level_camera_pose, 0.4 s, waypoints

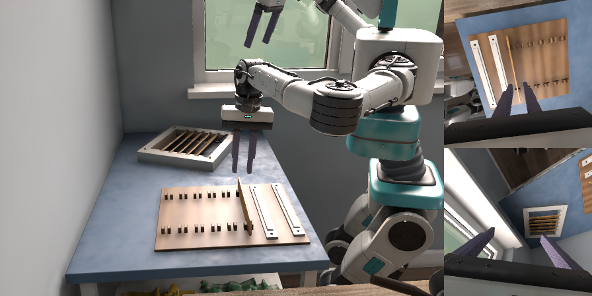R 127 184 1469, -29 94 18, -54 0 -84, 128. L 54 449 968, -7 100 0, -100 -7 -5, 28. Base. Camera 572, 0 38 93, 100 0 0
R532546617471594518446500416128 L513612492493600500400493495028 B500500500

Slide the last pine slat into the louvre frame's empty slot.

L514619484499600500400499492028
